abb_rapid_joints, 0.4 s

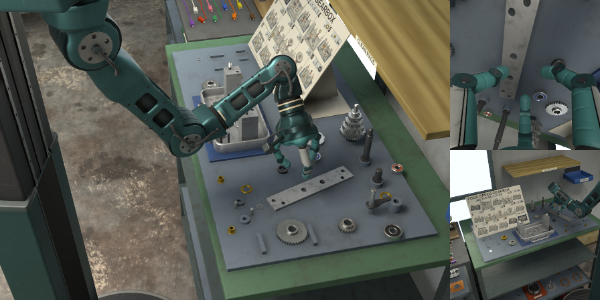R joints -32 24 90 -46 -111 -89, 499 162 937, 18 2 -98, -27 96 -3, 53, tips 0 -35 153, 30 17 152, -30 17 152. Torso joints 749. Base. Camera 385 -923 1941, -5 75 -66, 100 6 -1
MoveAbsJ [-32.2,23.9,90.4,-46.5,-110.7,-88.7], vmax, fine, tool0;
g_MoveTo 53.1;
Set_thumb [0.0,-35.2,152.8];
Set_index [30.0,17.3,152.3];
Set_middle [-30.0,17.3,152.3];
Set_torso [749.1];
Set_base [0.0,0.0,0.0];

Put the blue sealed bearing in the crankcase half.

MoveAbsJ [-35.3,39.8,58.9,-41.2,-102.8,-86.2], vmax, fine, tool0;
g_MoveTo 53.6;
Set_thumb [0.0,-35.5,152.8];
Set_index [30.0,18.0,152.4];
Set_middle [-30.0,18.0,152.4];
Set_base [0.1,0.0,0.0];
